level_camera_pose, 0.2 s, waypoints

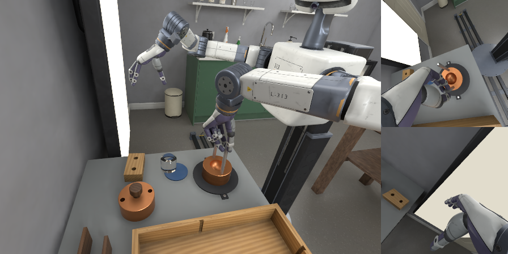R -144 257 708, 0 100 0, -97 0 -23, 96, tips 15 -12 123, 21 106 124, 4 106 125, -13 107 122, -28 104 102. L 136 358 457, 28 90 -33, 43 -42 -80, 7, tips 16 -37 124, 23 -58 125, 6 -60 126, -10 -41 57, -22 -42 51. Camera 529, 4 54 84, 100 -7 0
R464564427500600500403500477096t500500500i500500500m500500500r500500500l500500500 L534589364528590467543458420007t500500500i500500500m500500500r500500500l500500500

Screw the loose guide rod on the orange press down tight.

L534589364510590458499457410000t501481492i498509496m499511495l500499500
